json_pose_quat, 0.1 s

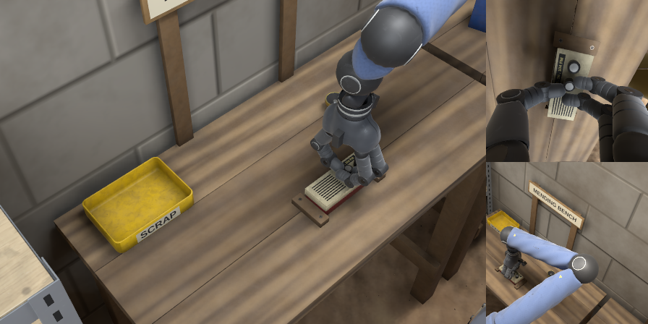R 521 22 892, 0 0 -100, -98 -18 0, 2, tips 0 -14 158, 15 19 160, -15 2 155. Base. Camera 43 625 1820, 52 -39 -76, -63 -78 -3
{"arm": {"position": [0.521, 0.022, 0.892], "rotation": [0.000, -0.767, 0.642, 0.000], "gripper": 0.002, "thumb": [0.000, -0.014, 0.158], "index": [0.015, 0.019, 0.160], "middle": [-0.015, 0.002, 0.155]}, "base": [0.000, 0.000, 0.000]}

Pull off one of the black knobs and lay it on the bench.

{"arm": {"position": [0.521, 0.021, 0.903], "rotation": [0.000, -0.767, 0.641, -0.001], "gripper": 0.000, "thumb": [0.000, 0.002, 0.146], "index": [0.015, 0.002, 0.151], "middle": [-0.015, -0.003, 0.152]}}
